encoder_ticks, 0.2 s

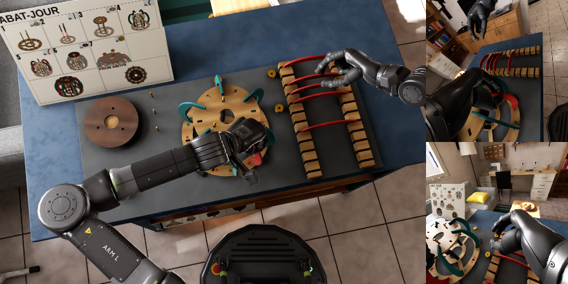R joints 84 46 -88 91 102 -29 34, 562 -78 239, -10 69 -71, 97 24 10, 17, tips 15 31 124, 23 63 126, 7 62 125, -10 40 66, -22 39 60. L joints 78 55 -87 124 66 -46 36, 400 88 164, -6 -20 -98, -75 66 -8, 0, tips 16 -38 124, 24 -52 125, 7 -53 125, -10 -43 56, -22 -42 51. Torso joints 324. Base. Camera 138 190 1165, 27 1 -96, 0 -100 -1
3007,2576,1044,3085,3213,1718,2432,17,15,31,124,23,63,126,7,62,125,-10,40,66,-22,39,60,2938,2675,1056,3455,2799,1521,2458,0,16,-38,124,24,-52,125,7,-53,125,-10,-43,56,-22,-42,51,324,0,0,2048

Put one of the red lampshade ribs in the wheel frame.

3007,2576,1044,3085,3213,1719,2433,17,15,30,124,23,63,125,7,63,125,-10,40,66,-21,39,60,2936,2675,1055,3455,2795,1522,2459,2,15,-36,124,24,-53,125,7,-55,125,-10,-44,56,-22,-42,51,324,0,0,2048
